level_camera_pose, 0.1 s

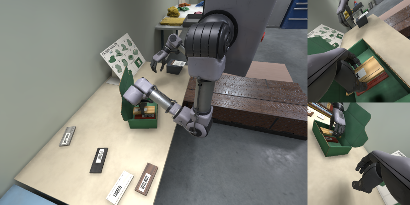R -10 581 957, -16 98 -8, -87 -17 -46, 31, tips 14 24 124, 23 70 125, 5 70 125, -13 71 121, -33 70 110. L -108 639 628, 0 100 0, -5 0 -100, 51, tips 15 -13 124, 23 -78 126, 5 -78 126, -13 -77 121, -33 -71 109. Base. Camera 714, -5 68 73, 100 7 0
R497645489484598492413483454031t500500500i500500500m500500500r500500500l500500500 L473660407500600500495500400051t500500500i500500500m500500500r500500500l500500500 B500500500

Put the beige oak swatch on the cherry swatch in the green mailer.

Rm500499500r500499500l500499500 L473666407500600500495500400036t502475496i499513498m500509498r500503500
